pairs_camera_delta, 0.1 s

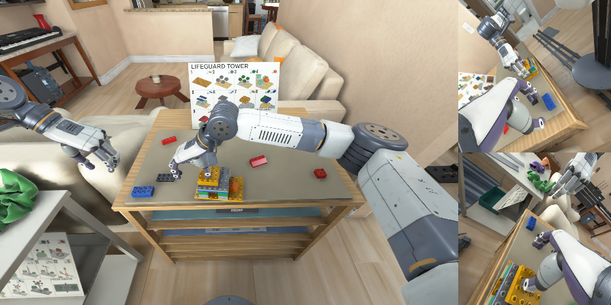R -114 69 530, 2 71 71, -100 -5 8, 74, tips 14 1 124, 24 89 125, 6 90 126, -10 41 66, -21 39 59. L -352 37 471, 0 71 70, -100 0 1, 43, tips 15 -18 124, 24 -76 126, 7 -76 125, -10 -40 66, -21 -40 59. Base. Head 0 45. Camera 523, 0 -71 -70

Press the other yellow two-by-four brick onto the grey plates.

R: position x=+3 y=+11 z=+14 rotation rx=-0.3 ry=-0.9 rz=+0.8 grip=-15 thumb thumb_x=+2 thumb_y=+6 thumb_z=+1 middle middle_x=+0 middle_y=+0 middle_z=+0 ring ring_x=+0 ring_y=+0 ring_z=+0 little little_x=+1 little_y=+0 little_z=+0 | L: position x=+0 y=-1 z=+3 rotation rx=-0.2 ry=+0.0 rz=+0.0 grip=-1 thumb thumb_x=+0 thumb_y=+1 thumb_z=+0 index index_x=+1 index_y=+0 index_z=+0 middle middle_x=+0 middle_y=+0 middle_z=+0 ring ring_x=+0 ring_y=+0 ring_z=-1 little little_x=+0 little_y=+0 little_z=+0 | base forward=+0 left=+0 turn_left=+0.0
